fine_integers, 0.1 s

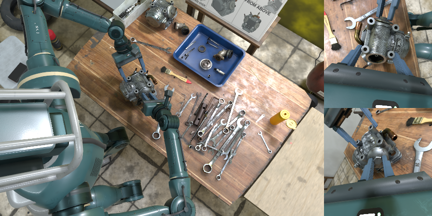R 357 201 90, -20 81 -55, 91 -5 -40, 24. L 331 311 100, 12 -55 -83, -97 -23 1, 82. Base. Camera 290 -184 1098, 11 30 -95, 96 -29 2
35676,20108,9016,-17375,-13292,-4775,2350,33070,31114,10027,21112,-16675,6444,8246,0,0,0

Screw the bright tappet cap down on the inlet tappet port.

35674,20105,9019,-17487,-13125,-4660,992,33069,31168,10047,21112,-16682,6425,6984,9,11,-4
